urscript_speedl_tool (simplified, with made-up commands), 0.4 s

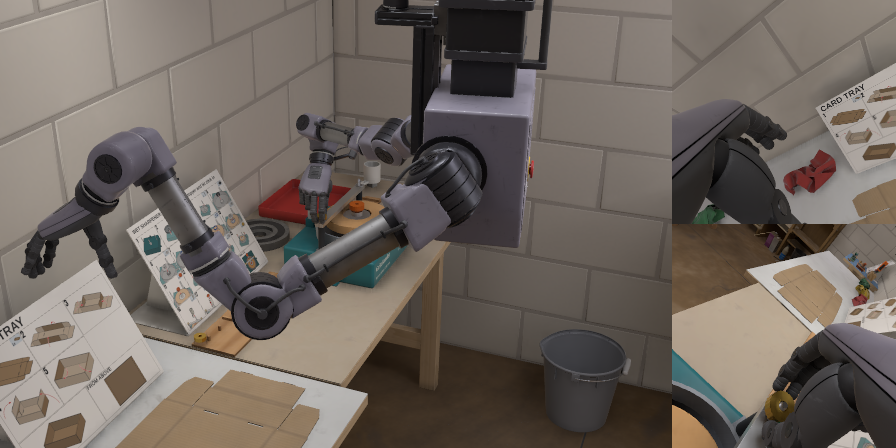R -50 1017 2194, 0 100 0, -24 0 -97, 29, tips 15 23 124, 22 67 125, 5 67 125, -11 40 66, -27 38 60. L -420 675 1271, 0 100 0, 97 0 -23, 96, tips 15 12 123, 26 -105 124, 5 -106 125, -16 -106 122, -40 -102 103. Base. Camera 1202, -1 43 90, 100 1 0

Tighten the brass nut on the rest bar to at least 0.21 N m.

right: speedl(in_tool([0.000, 0.000, 0.000, 0.00, 0.00, 0.00]), a=5)
right: rq_move(234)
right: set_thumb([0.007, 0.074, -0.022])
right: set_index([-0.004, -0.033, -0.010])
right: set_middle([0.000, -0.032, -0.012])
right: set_ring([0.000, 0.000, -0.008])
right: set_little([0.001, 0.000, -0.005])
left: speedl(in_tool([0.000, 0.000, 0.000, 0.00, 0.00, 0.00]), a=5)
left: rq_move(0)
left: set_thumb([0.000, 0.000, 0.000])
left: set_index([0.000, 0.000, 0.000])
left: set_middle([0.000, 0.000, 0.000])
left: set_ring([0.000, 0.000, 0.000])
left: set_little([0.000, 0.000, 0.000])
set_base([0.000, 0.000, 0.000])
